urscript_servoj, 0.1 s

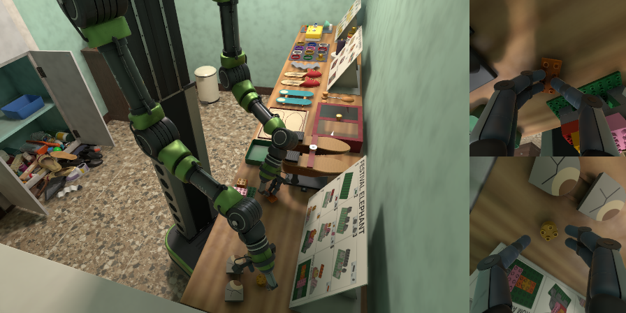R joints -3 7 69 -20 -39 -150, 556 -222 46, 0 0 -100, -96 28 0, 54, tips 0 -36 145, 12 35 146, -12 35 147. L joints -16 -7 83 41 -75 87, 372 63 39, 0 0 -100, -15 -99 0, 8, tips 0 13 145, 12 -12 146, -12 -13 146. Torso joints 816. Base. Camera 803 -517 869, -54 52 -66, 74 67 -8
servoj([-0.0468, 0.1237, 1.2002, -0.3436, -0.6779, -2.6108]) # right
rq_move(146) # right
set_thumb([0.000, -0.036, 0.145]) # right
set_index([0.012, 0.035, 0.146]) # right
set_middle([-0.012, 0.035, 0.147]) # right
servoj([-0.2833, -0.1261, 1.4566, 0.7230, -1.3020, 1.5163]) # left
rq_move(238) # left
set_thumb([0.000, 0.013, 0.145]) # left
set_index([0.012, -0.012, 0.146]) # left
set_middle([-0.012, -0.013, 0.146]) # left
set_torso([0.816])
set_base([0.000, 0.000, 0.0000])

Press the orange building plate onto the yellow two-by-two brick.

rq_move(147) # right
set_middle([-0.012, 0.036, 0.147]) # right
servoj([-0.2901, -0.1294, 1.4735, 0.7202, -1.3195, 1.5179]) # left
rq_move(255) # left
set_thumb([0.000, 0.002, 0.140]) # left
set_index([0.012, -0.004, 0.143]) # left
set_middle([-0.012, -0.003, 0.143]) # left
set_base([0.000, 0.000, -0.0002])
